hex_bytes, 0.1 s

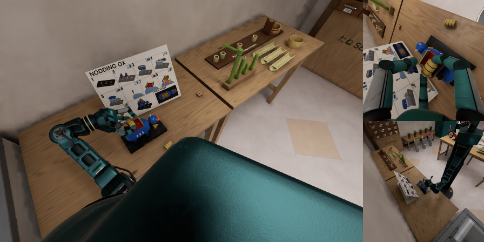R -219 577 363, 57 70 43, -56 71 -43, 40, tips 0 -24 150, 27 15 152, -27 15 152. Base. Head -64 58. Camera 747, 0 85 53, 100 0 0

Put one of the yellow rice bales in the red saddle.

80181C817800800800D3E800800800800800800800800800800800800800800
